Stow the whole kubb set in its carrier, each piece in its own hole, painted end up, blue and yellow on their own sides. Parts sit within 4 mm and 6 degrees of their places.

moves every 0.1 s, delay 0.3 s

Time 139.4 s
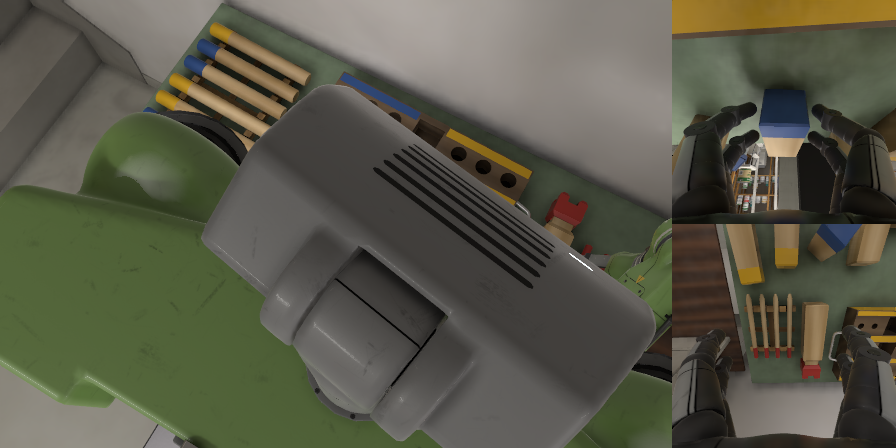C572 R601746299500600500413500549126t518426647i518574647m482574647r482426647e549705246 L510793322470586459581500441061t518538647i518461646m482462647r482538647e474709303

hold
Lt500494500i500506500m500506500r500494500
Lt500489500i500511500m500511500r500489500
Lt500488500i500512500m500512500r500488500
Lt500497499i500505499m500506499r500494499
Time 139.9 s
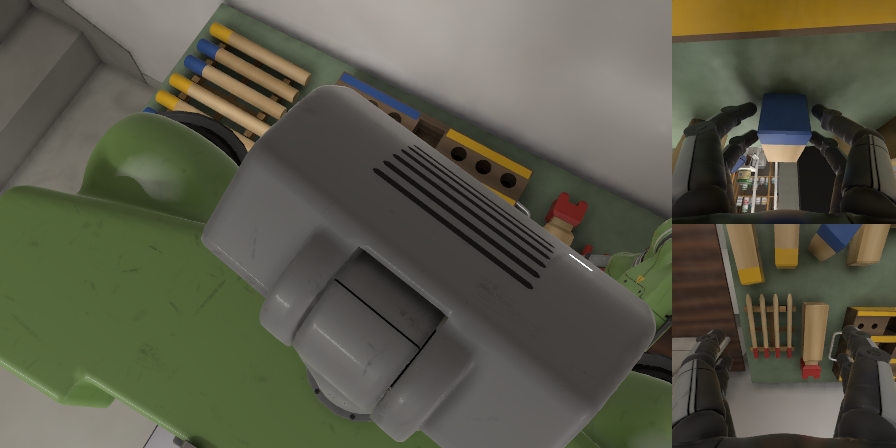C572 R601746299500600500413500549126t518426647i518574647m482574647r482426647e549705246 L510794322470586459581500441061t518538647i518462646m482462647r482538647e473710303

Lt500490497i500514496m500516495r500485495
L499500499t500481494i500527491m500528490r500473490
Lt500476491i500533487m500534486r500466486
Lt500477492i500532488r500467487
L500494500
L500486500
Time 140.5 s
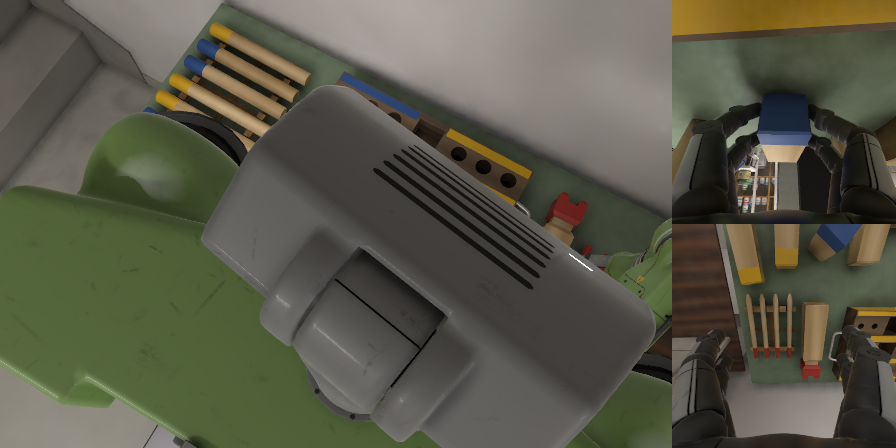C572 R601746299500600500413500549126t518426647i518574647m482574647r482426647e549705246 L510794322470587459581500441042t518529646i518471646m482471646r482529646e473710303

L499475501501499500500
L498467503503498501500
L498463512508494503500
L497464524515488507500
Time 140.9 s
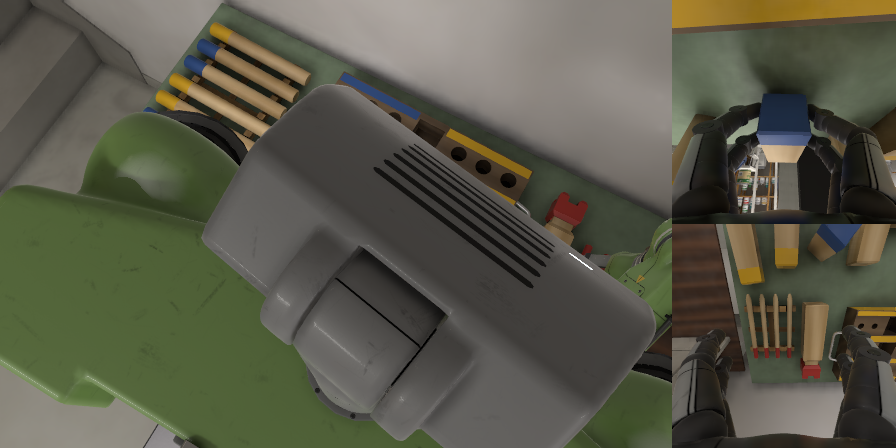C572 R601746299500600500413500549126t518426647i518574647m482574647r482426647e549705246 L510789322471587460581500442042t518529646i518471646m482471646r482529646e472708301

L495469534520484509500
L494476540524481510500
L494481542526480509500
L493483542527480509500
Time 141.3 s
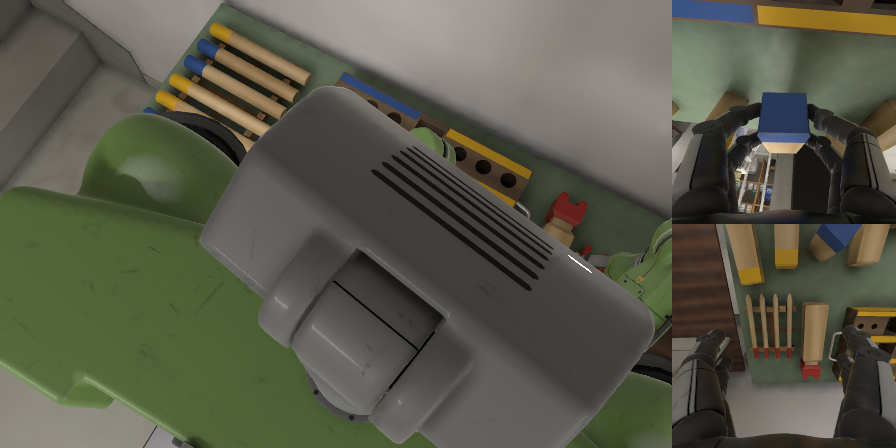C572 R601746299500600500413500549126t518426647i518574647m482574647r482426647e549705246 L509776329470591470587513453042t518529646i518471646m482471646r482529646e470704300

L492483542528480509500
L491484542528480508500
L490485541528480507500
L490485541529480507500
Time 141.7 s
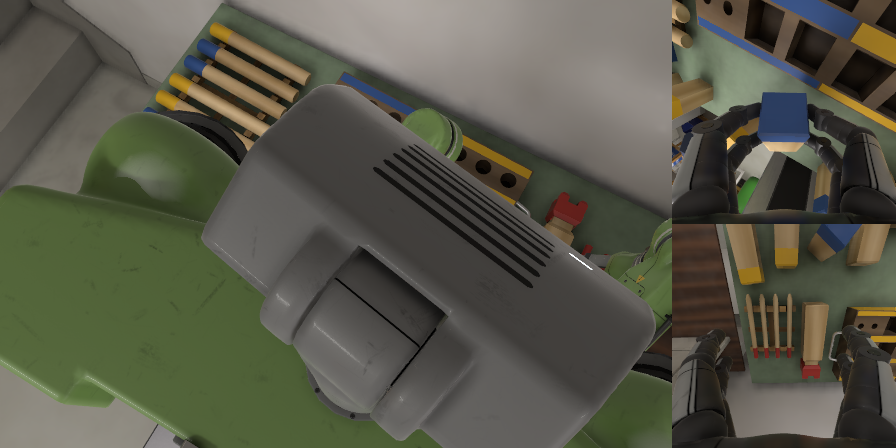C572 R601746299500600500413500549126t518426647i518574647m482574647r482426647e549705246 L506767350462593498592538494042t518529646i518471646m482471646r482529646e471702301

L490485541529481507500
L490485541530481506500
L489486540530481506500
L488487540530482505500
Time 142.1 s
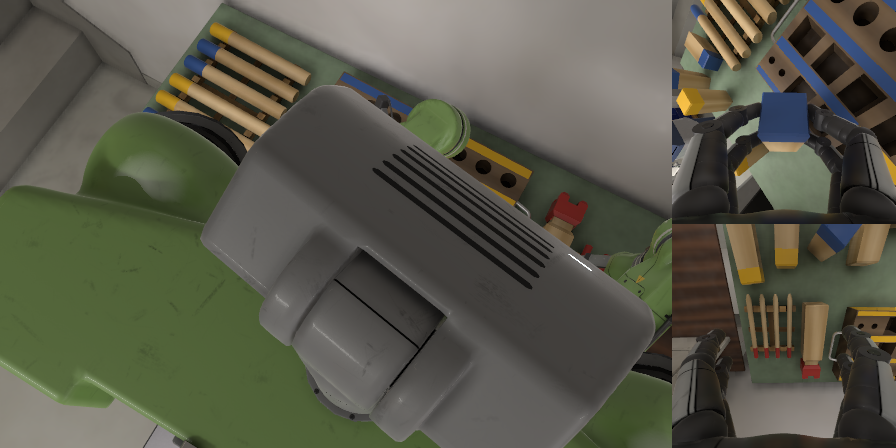C572 R601746299500600500413500549126t518426647i518574647m482574647r482426647e549705246 L502762365452586519586541531042t518529646i518471646m482471646r482529646e473704303

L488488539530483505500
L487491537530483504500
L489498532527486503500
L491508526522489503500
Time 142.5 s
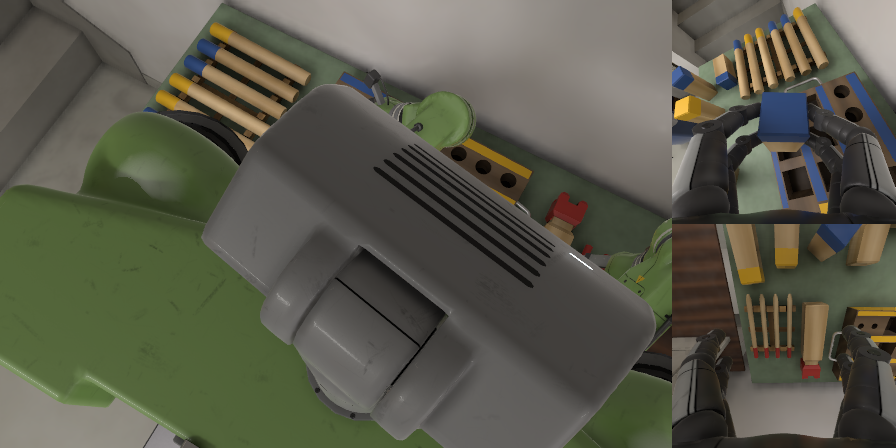C572 R601746299500600500413500549126t518426647i518574647m482574647r482426647e549705246 L496755385436567538567524571042t518529646i518471646m482471646r482529646e479706309

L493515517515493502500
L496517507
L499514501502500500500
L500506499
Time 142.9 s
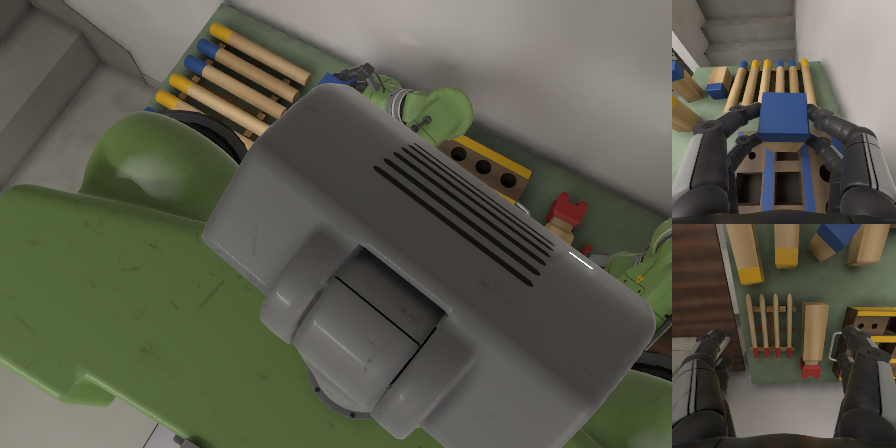C572 R601746299500600500413500549126t518426647i518574647m482574647r482426647e549705246 L492758396426551544552502585042t518529646i518471646m482471646r482529646e484709316

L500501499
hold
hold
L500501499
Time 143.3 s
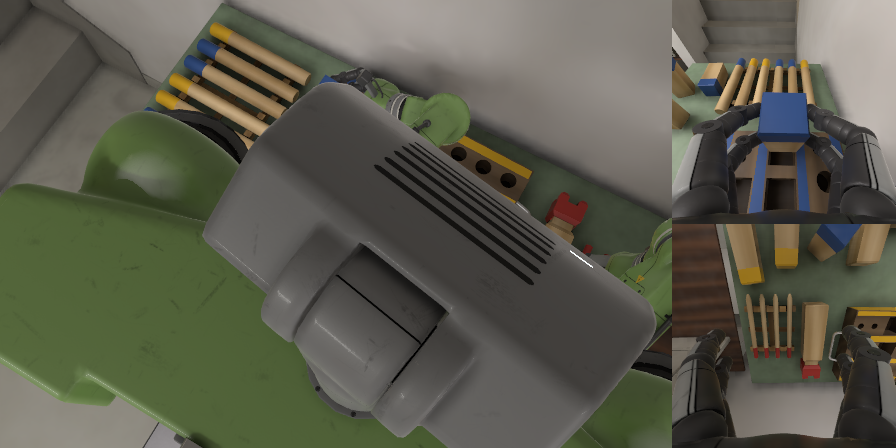C572 R601746299500600500413500549126t518426647i518574647m482574647r482426647e549705246 L492761397426550545552501585042t518528646i518471646m482471646r482529646e485710316

L500502498501500499500
L500503497
L500503497
L500504498
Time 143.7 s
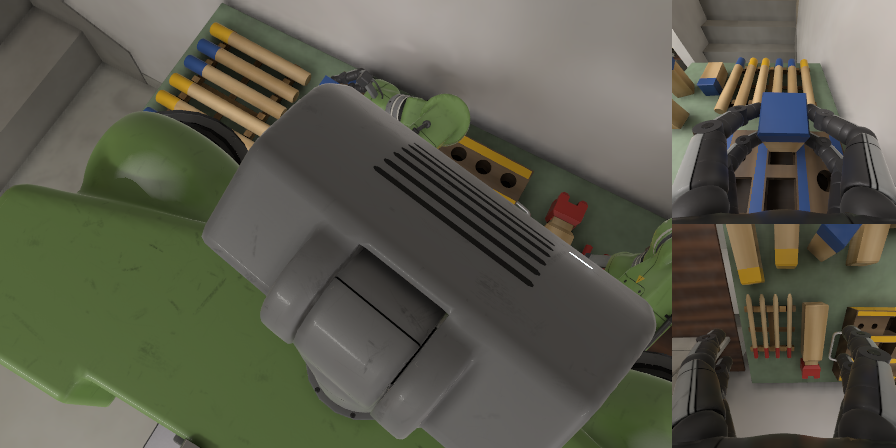C572 R601746299500600500413500549126t518426647i518574647m482574647r482426647e549705246 L492762397426550545552500585042t518529646i518471646m482471646r482529646e485710316

L500505499
L500506499
L500506499
L499508499
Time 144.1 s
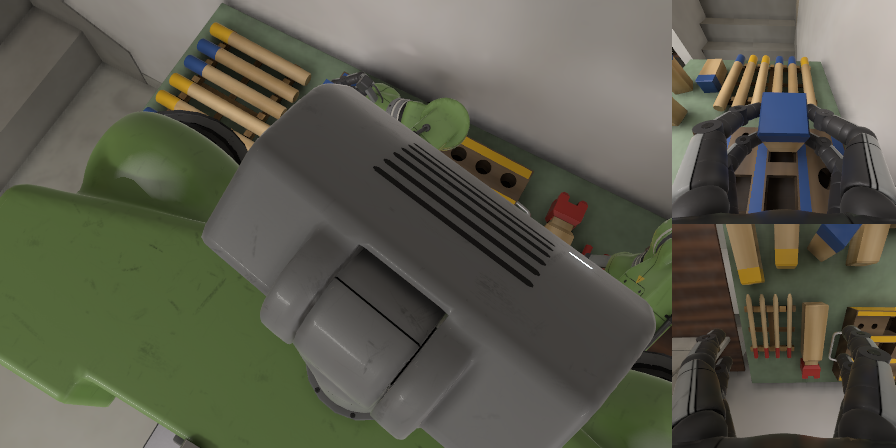C572 R601746299500600500413500549126t518426647i518574647m482574647r482426647e549705246 L492764396426550545552499585042t518529646i518471646m482471646r482529646e485710316

L498512499
L497517500499499499500
L496522500
L494525501
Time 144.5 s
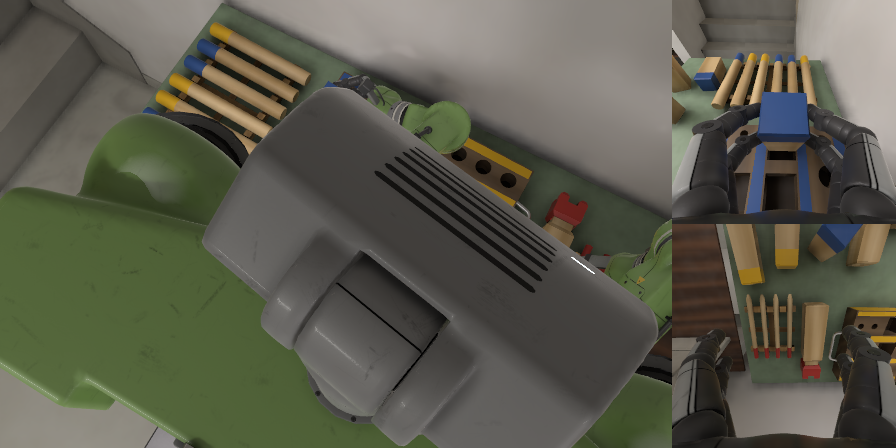C572 R601746298500600500413500549126t518426647i518574647m482574647r482426647e549705246 L493766396426549546553499585041t519528646i518471645m482471646r482528646e487710317

L492524503
L491518503
L492513502
L493510501
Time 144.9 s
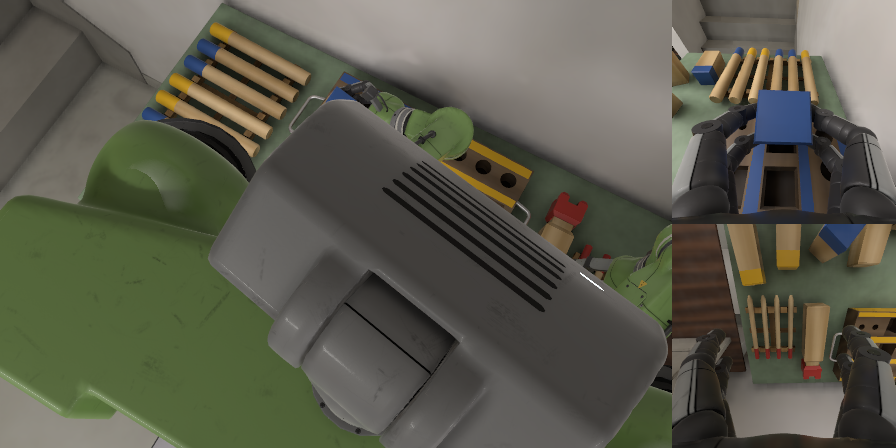C572 R601746298500600500413500549126t518426647i518574647m482574647r482426647e549705246 L494771395426550545552499586041t519528645i518470645m482470646r482527645e488711318

hold
hold
hold
L496499500
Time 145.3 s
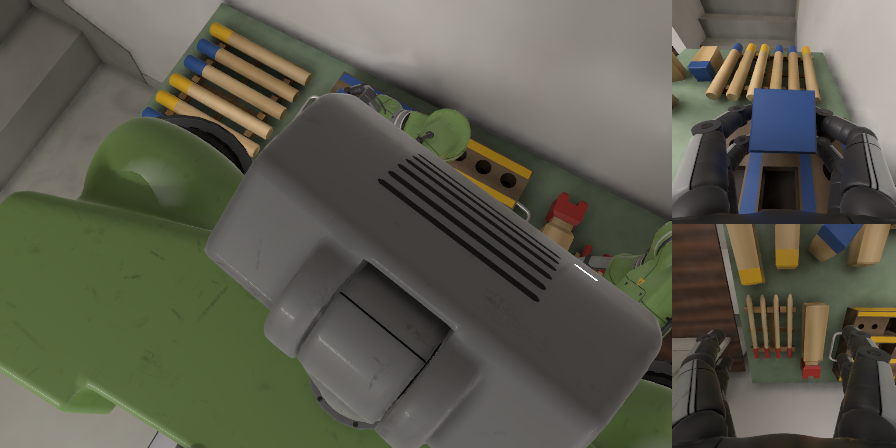C572 R601746298500600500413500549126t518426647i518574647m482574647r482426647e549705246 L494773395426550545552499585041t519528645i518470645m482470646r482527645e489711319

L499491499
L498487501497500495500
L497486501495500490500
L495487500493500487500
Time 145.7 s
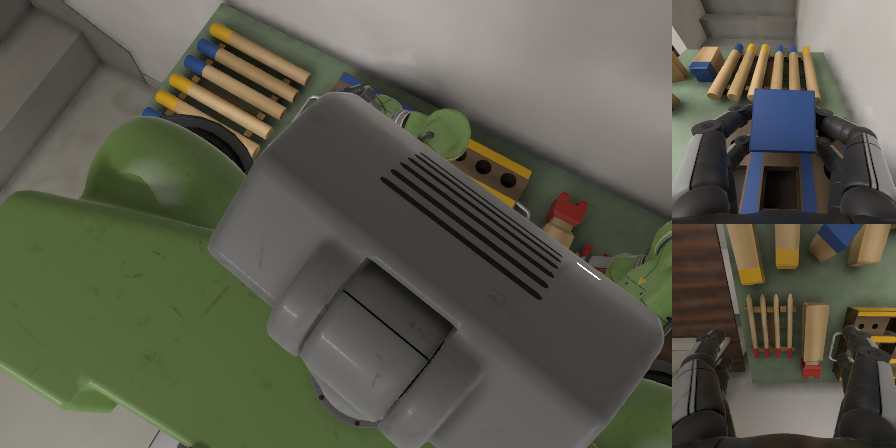C572 R601746299500600500413500549126t518426647i518574647m482574647r482426647e549705246 L494772395426551545552500586042t519528646i518471646m482470646r482528646e488711318

L495488500491500485500
L494492501490500485500
L495495503491500486500
L496498503494500490500
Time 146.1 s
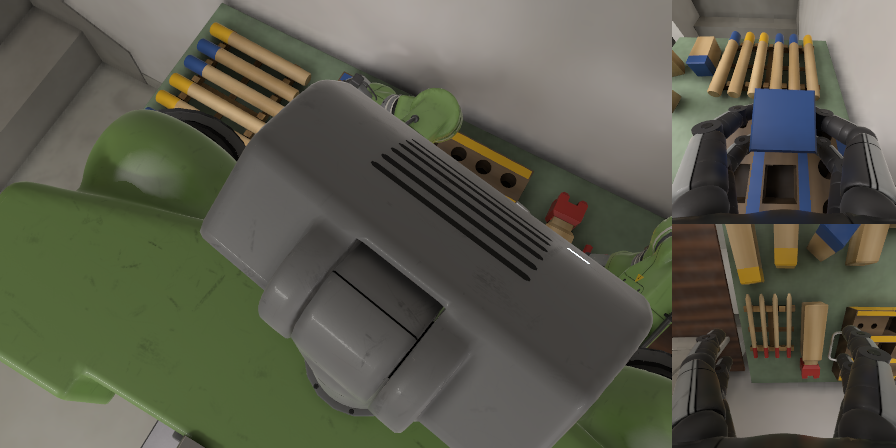C572 R601746299500600500413500549126t518426647i518574647m482574647r482426647e549705246 L492767396437567539552499585042t518528646i518471646m482470646r482528646e481710315

L497498502496500493500
hold
hold
L499499498500499500500
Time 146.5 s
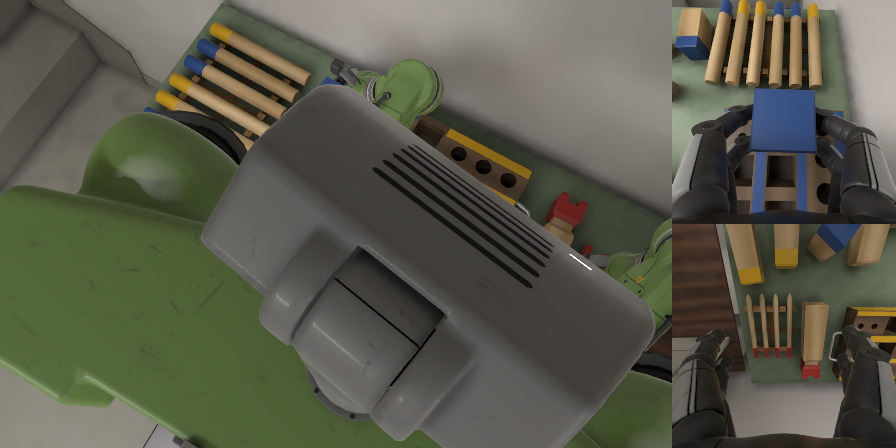C572 R601746299500600500413500549126t518426647i518574647m482574647r482426647e549705246 L491767397448579532552500585042t518528646i518471646m482470646r482528646e478710315

hold
L500499499500500500500
hold
L500501499
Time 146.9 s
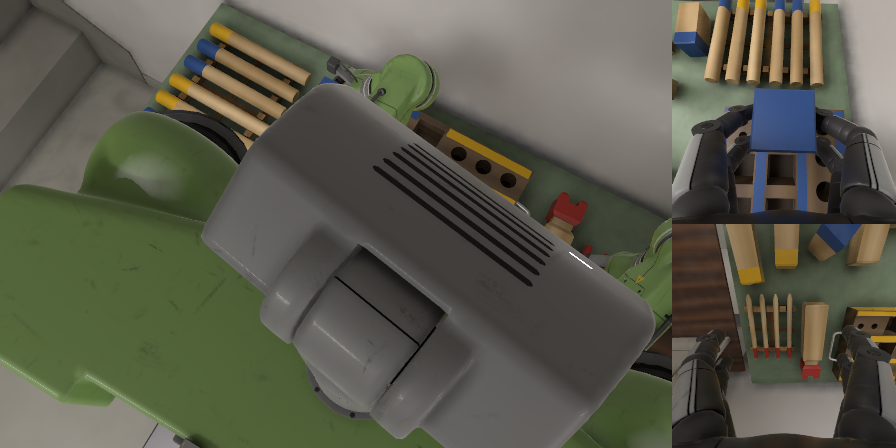C572 R601746299500600500413500549126t518426647i518574647m482574647r482426647e549705246 L491766397449580531551500586042t518528646i518471646m482470646r482528646e478710315

L499503499
L500504499
L500504499
L500504499
L499505499
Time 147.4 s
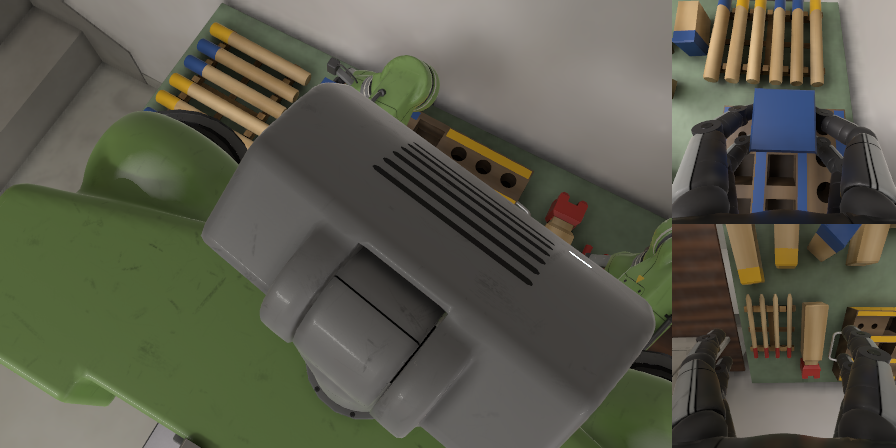C572 R601746299500600500413500549126t518426647i518574647m482574647r482426647e549705246 L491768397449580531552500586042t518528646i518471646m482470646r482528646e478710315

L499505499
L499506499
L500508499
L500511499
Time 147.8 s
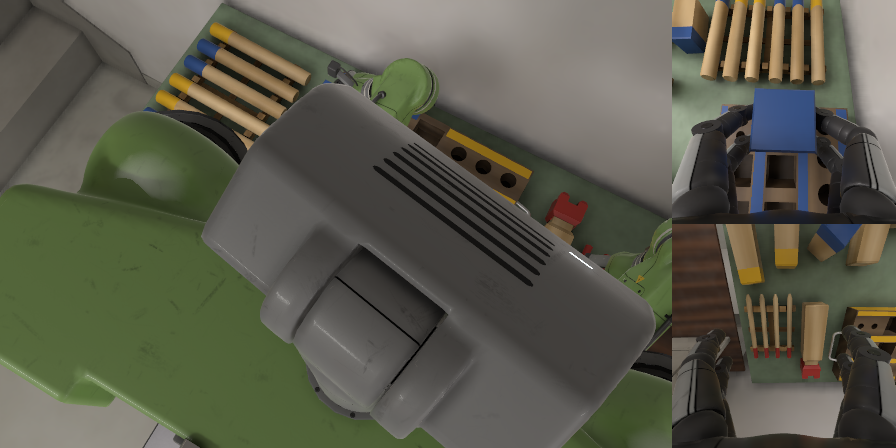C572 R601746299500600500413500549126t518426647i518574647m482574647r482426647e549705246 L491770397449580531552500586042t518528646i518471646m482470646r482528646e478710315

L500512499
L499512499
L500512499
L500511499
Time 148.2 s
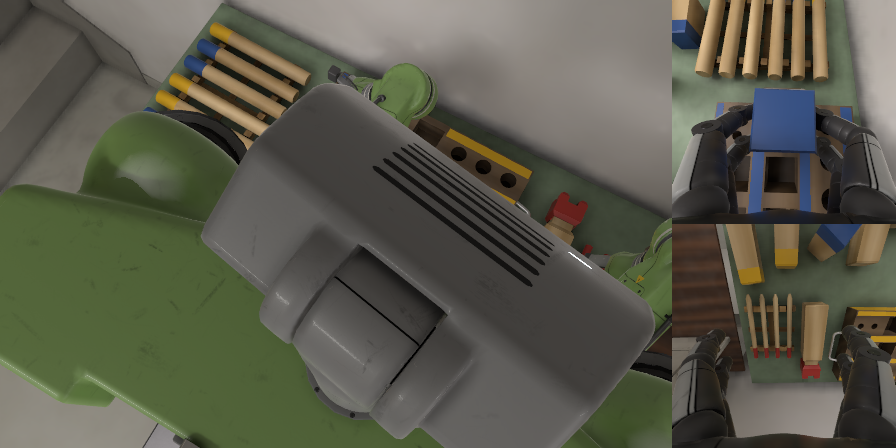C572 R601746299500600500413500549126t518426647i518574647m482574647r482426647e549705246 L491775397449580531551500586042t518528646i518471646m482470646r482528646e478711316

L500507499
L499505499
hold
hold
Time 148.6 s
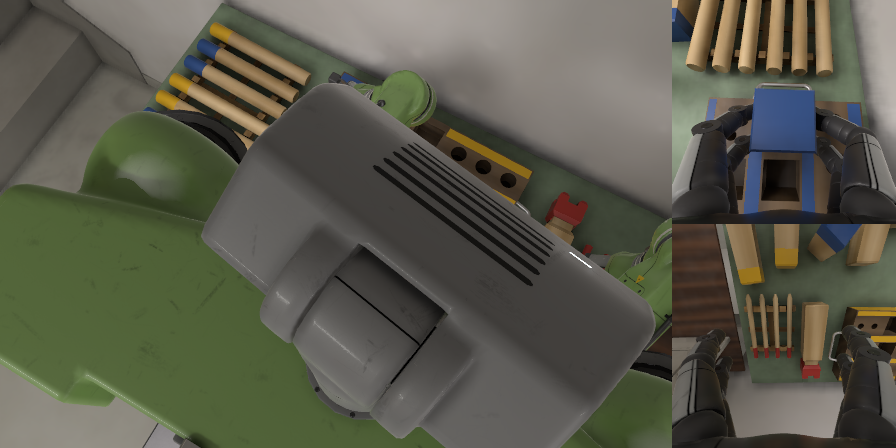C572 R601746299500600500413500549126t518426647i518574647m482574647r482426647e549705246 L491780397449580531551500586042t518528646i518471646m482470646r482528646e479712316

hold
Lt500483495i500525492m500526492r500476492
Lt500494498i500509498m500509498r500491498
Lt500501500i500499500m500499500r500501500
Lt500501500i500499500m500499500r500501500
Lt500501500i500499500m500499500r500501500
